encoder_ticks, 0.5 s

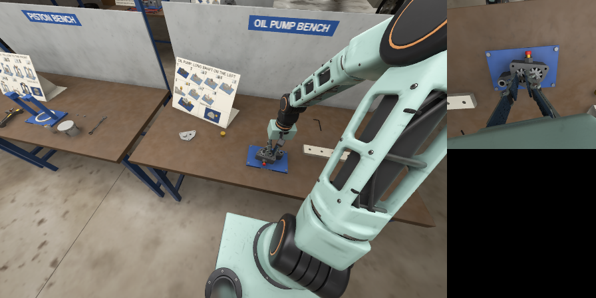R joints 15 28 20 120 -17 35 6, 442 14 73, 0 0 -100, -18 98 0, 19. Torso joints 395. Base. Camera -9 151 671, 56 13 -82, 22 -98 0
2223,2367,2281,3414,1854,2444,2122,19,395,0,0,2048

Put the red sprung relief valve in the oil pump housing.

2264,2324,2300,3394,1887,2505,2073,46,395,0,0,2048
